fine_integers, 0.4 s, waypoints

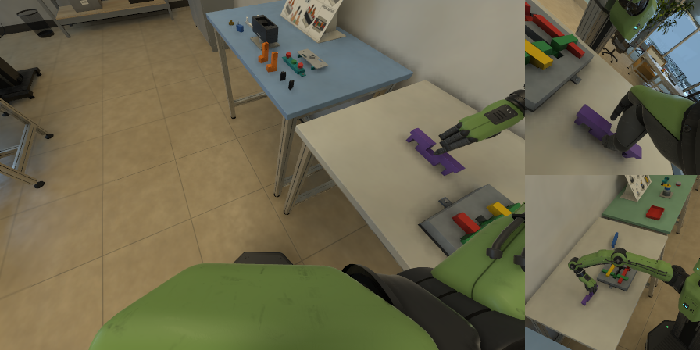R 446 -516 903, 13 6 -99, -37 93 1, 19, tips 15 23 124, 15 71 126, 6 43 74, -10 40 66. Base. Camera 118 1 1293, 51 1 -86, 2 -100 0
44640,-51555,90263,-5679,29505,602,1924,1479,2295,12403,1506,7130,12553,640,4307,7369,-1002,4030,6596,0,0,0

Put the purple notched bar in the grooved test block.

44622,-51587,89164,-5726,29453,491,1896,1490,2304,12405,1501,7076,12546,636,4320,7394,-1000,4030,6606,3,0,1
